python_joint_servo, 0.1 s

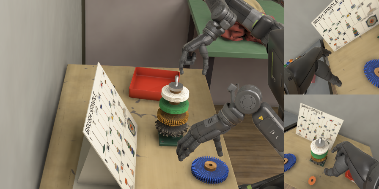R joints 127 35 -90 127 -103 73 -74, 423 -5 237, 0 38 -93, 100 0 0, 43, tips 15 7 124, 15 87 126, 6 43 74, -10 40 66, -22 39 59. L joints 41 69 1 118 69 -95 26, 453 401 185, 0 0 -100, -100 0 0, 96, tips 15 12 123, 21 -106 124, 4 -106 125, -13 -107 122, -28 -104 102. Torso joints 174. Base. Camera 724 1479 1027, -7 -85 -51, -100 5 6
right.servo_j([2.213, 0.617, -1.576, 2.224, -1.803, 1.266, -1.294])
right.gripper.move(0.043)
right.move_thumb(0.015, 0.007, 0.124)
right.move_index(0.015, 0.087, 0.126)
right.move_middle(0.006, 0.043, 0.074)
right.move_ring(-0.010, 0.040, 0.066)
right.move_little(-0.022, 0.039, 0.059)
left.servo_j([0.722, 1.208, 0.022, 2.061, 1.213, -1.667, 0.450])
left.gripper.move(0.096)
left.move_thumb(0.015, 0.012, 0.123)
left.move_index(0.021, -0.106, 0.124)
left.move_middle(0.004, -0.106, 0.125)
left.move_ring(-0.013, -0.107, 0.122)
left.move_little(-0.028, -0.104, 0.102)
torso.move(0.174)
base.move(0.000, 0.000, 0.000)

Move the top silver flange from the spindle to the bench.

right.servo_j([2.163, 0.591, -1.584, 2.088, -1.841, 1.160, -1.344])
right.move_little(-0.021, 0.039, 0.059)
left.servo_j([0.720, 1.208, 0.022, 2.060, 1.212, -1.665, 0.449])
